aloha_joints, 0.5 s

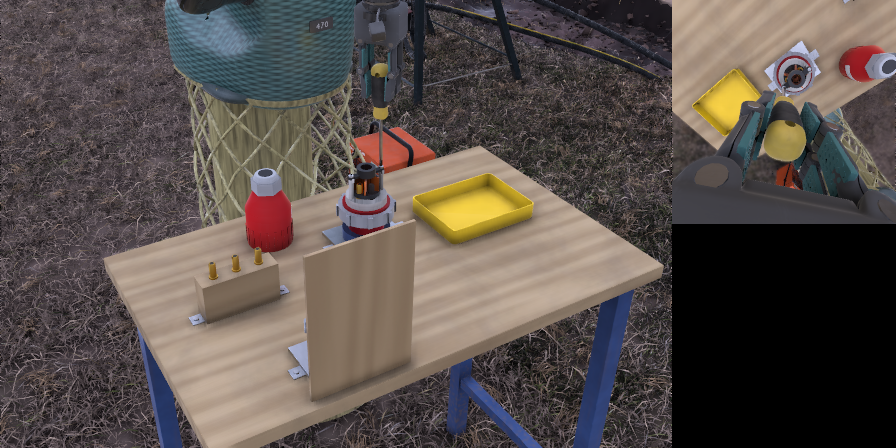R joints 136 40 53 119 -61 -72 120, 615 -136 317, 0 1 -100, -84 -54 -1, 31. Torso joints 728. Base. Camera 1723 -943 913, -71 45 -54, 55 84 -2
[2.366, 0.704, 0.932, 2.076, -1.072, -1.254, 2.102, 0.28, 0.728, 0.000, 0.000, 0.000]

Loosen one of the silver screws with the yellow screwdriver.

[2.249, 0.758, 1.073, 2.072, -1.137, -1.352, 1.075, 0.19, 0.727, 0.000, 0.000, 0.000]
